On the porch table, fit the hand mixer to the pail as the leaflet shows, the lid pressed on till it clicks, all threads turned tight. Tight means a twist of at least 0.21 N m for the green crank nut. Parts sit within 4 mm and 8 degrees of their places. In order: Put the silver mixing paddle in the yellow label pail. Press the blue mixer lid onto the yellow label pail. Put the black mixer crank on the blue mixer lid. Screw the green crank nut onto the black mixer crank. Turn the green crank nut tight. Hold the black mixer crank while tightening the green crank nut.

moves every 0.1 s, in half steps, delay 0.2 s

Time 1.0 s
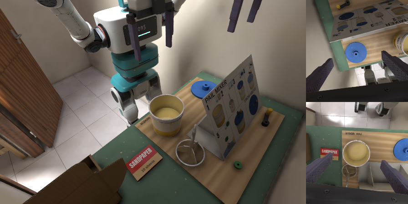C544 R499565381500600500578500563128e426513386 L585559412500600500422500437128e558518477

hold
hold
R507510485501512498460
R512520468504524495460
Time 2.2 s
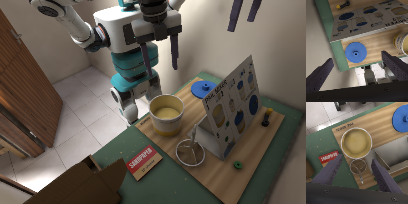C544 R506576364509599506597490522076e428518380 L585559412500600500422500437128e558517477

R517528459508534494500e507528477
R517528459508534496500
R517528459509534497500
R517528461510534495500
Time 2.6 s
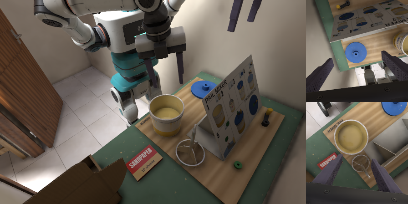C544 R510583355515598510599486495076e430523375 L585559412500600500422500437128e558517477

R517528461510534495500e509532480
R517526461511534497500e512534483
R516526463511534497500
R518526464511534497500
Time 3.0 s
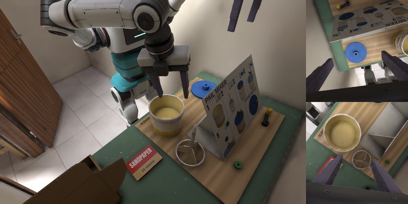C544 R514589347520597514594485468076e433529372 L585559412500600500422500437128e558517477

R518526464511534497500
R516526463513534498500
R516526463513534498500
R515526465513532498500
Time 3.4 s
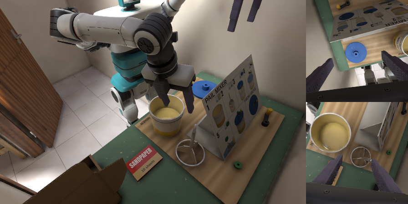C544 R518595339526595517582488444076e438535369 L585559412500600500422500437128e558517477

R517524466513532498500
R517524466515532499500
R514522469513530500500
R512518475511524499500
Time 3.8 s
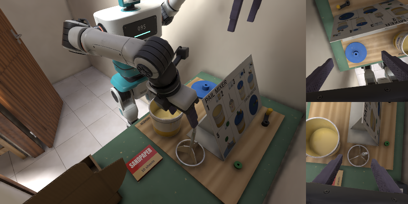C544 R522600331531593520565495424076e444543367 L585559412500600500422500437128e558517477

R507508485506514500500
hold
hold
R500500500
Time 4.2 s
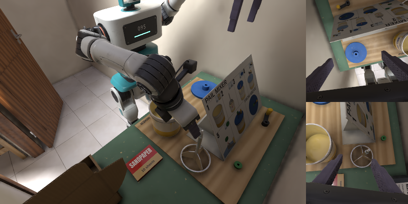C544 R524603327534591522554501416076e451550368 L585559412500600500422500437128e558517477

R501500498498502499500
R505502491501512498500
R509502484502522494500
R515504480502530492500
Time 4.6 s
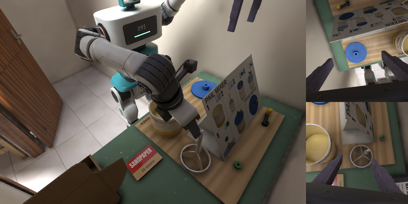C544 R524603327534591522553500415076e450549367 L585559412500600500422500437128e558517477

R517508480502532492500
R524534491502520494500
R533558502
R535570509
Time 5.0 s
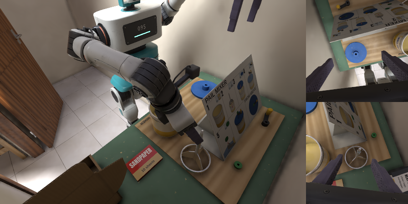C544 R527605323543589515533500406076e446548366 L585559412500600500422500437128e558517477

R532566510500500500500
R529558509
R527552509
R523548505
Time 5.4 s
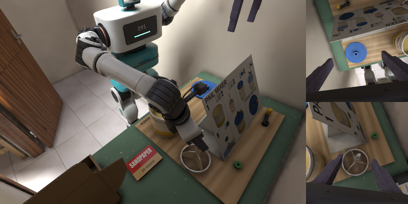C544 R534619325543589515532500405076e449555365 L585559412500600500422500437128e558517477

R521540507500500500460
R511524504500500500460
R504508501500500500460
R500502500
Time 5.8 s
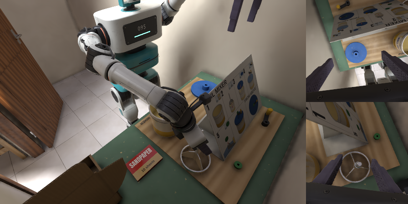C544 R539628326543589515532500405076e454561366 L585559412500600500422500437128e558517477

R500500500500500500460
R500500500500500500460
R500500500500500500464
hold
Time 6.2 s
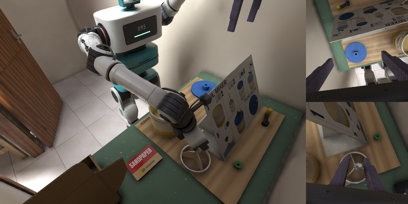C544 R539629326543589515532500405036e455562367 L585559412500600500422500437128e558517477

hold
hold
R500474500
R497446501
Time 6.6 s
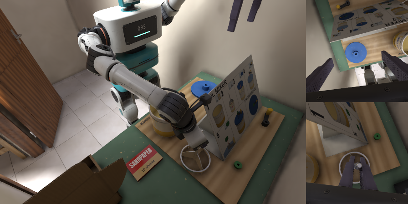C544 R539629326543589515532500405014e455562367 L585559412500600500422500437128e558517477

R492416504499506497500
R480402508498510499500
R470394514500514500500
R466396521501516498500
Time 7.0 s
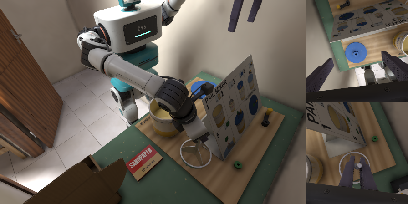C544 R538617327544589513529500404014e452556366 L585559412500600500422500437128e558517477

R465398529501518498500
R462404540502520501500
R458420558502520501500
R457438574500520500500
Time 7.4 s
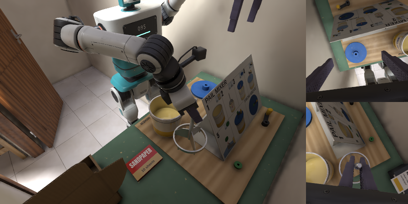C544 R531596332545589507517500401014e439540367 L585559412500600500422500437128e558517477

R455460588500520500500e417454524
R456478597502518501500e422474519
R459496602502516501500e433482518
R464504600502514501500
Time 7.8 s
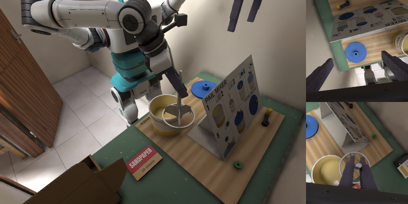C544 R521584348546589499501499400014e421527372 L585559412500600500422500437128e558517477

R470508585502510501500e463494511
R478508562e476504503
R488504532502502501500
hold
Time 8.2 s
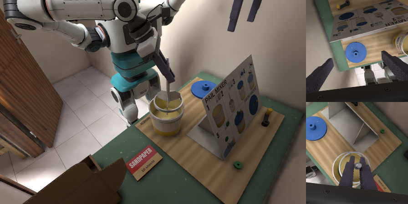C544 R513586368546589495491499400014e408524375 L585559412500600500422500437128e558517477

hold
hold
R499520502
R499546504
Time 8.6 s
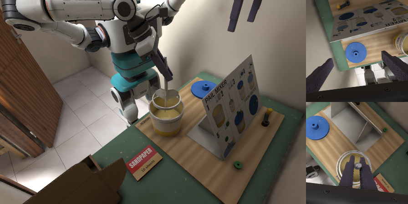C544 R512586370546589496491500400014e406525375 L585559412500600500422500437128e558517477

R499570502
R498580499e508534475
R497586501e511538472
R497586501e513542473
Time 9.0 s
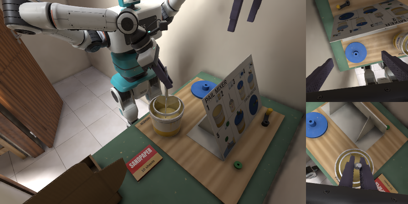C544 R513596370546589495491500400014e407527373 L585559412500600500422500437128e558517477

R497584501e512544475
R499578502e512546475
R499560502e511544478
R497544501e506528487
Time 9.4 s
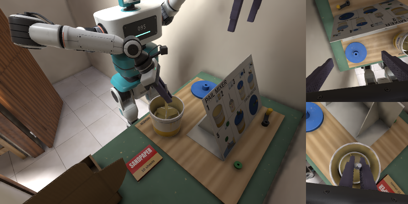C544 R512617370546589495491500400014e409536367 L585559412500600500422500437128e558517477

R497530501
R497524501
R499512502
hold
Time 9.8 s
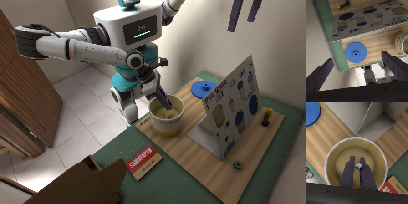C544 R512627371546589496491500400014e411543364 L585559412500600500422500437128e558517477

R500496500
hold
hold
hold
